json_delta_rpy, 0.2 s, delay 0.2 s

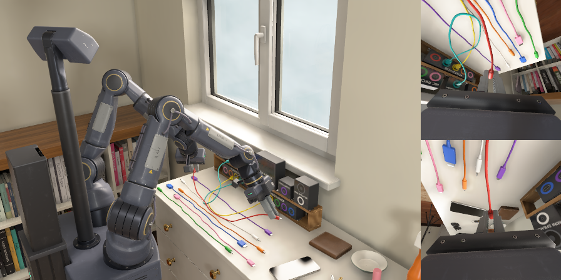R 527 -303 111, 22 -50 -84, 91 41 0, 10. L 464 110 136, 37 40 -84, -74 67 -1, 10. Base. Camera -311 -1281 927, 48 79 -39, 84 -54 -4

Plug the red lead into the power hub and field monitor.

{"right": {"position": {"x": 1.8, "y": 12.3, "z": 18.2}, "rotation": {"roll": -0.1, "pitch": -0.1, "yaw": 7.8}, "grip": 0.00}, "left": {"position": {"x": 21.1, "y": -12.4, "z": 5.4}, "rotation": {"roll": 0.0, "pitch": 0.1, "yaw": -7.7}, "grip": 0.00}}
